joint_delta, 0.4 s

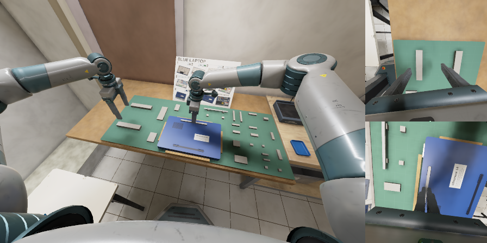R joints 95 16 -109 92 -86 72 -7, 614 -24 58, 0 0 -100, -99 14 0, 6. L joints 92 57 -95 100 -90 87 -46, 605 381 119, 0 0 -100, 100 3 0, 100. Torso joints 729. Base. Camera 134 8 601, 65 5 -76, 8 -100 0

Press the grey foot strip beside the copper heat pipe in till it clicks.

R494498497498495496502494 B500500500
